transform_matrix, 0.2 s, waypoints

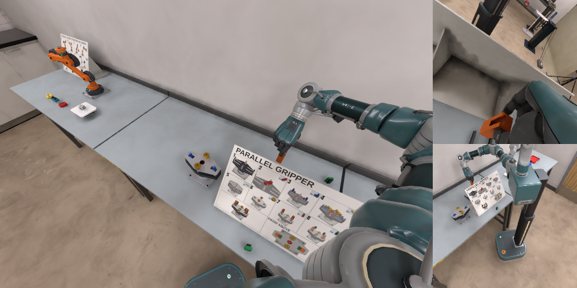R 395 -419 1011, 0 1 -100, -45 89 1, 9, tips 15 29 124, 15 62 125, 7 45 63, -10 42 56, -22 41 51. Base. Camera 125 -35 1518, 61 -23 -76, -36 -93 0
matrix: -0.892 -0.451 -0.003 0.395 -0.451 0.892 0.005 -0.419 0.000 0.006 -1.000 1.011; gripper: 0.009; thumb: 0.015 0.029 0.124; index: 0.015 0.062 0.125; middle: 0.007 0.045 0.063; ring: -0.010 0.042 0.056; little: -0.022 0.041 0.051
base: 0.000 0.000 0.000

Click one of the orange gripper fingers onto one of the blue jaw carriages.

matrix: -0.884 -0.467 0.004 0.445 -0.467 0.884 0.003 -0.380 -0.005 0.001 -1.000 1.014; gripper: 0.000; thumb: 0.019 0.062 0.110; index: 0.022 0.029 0.109; ring: -0.011 0.042 0.056; little: -0.021 0.040 0.052
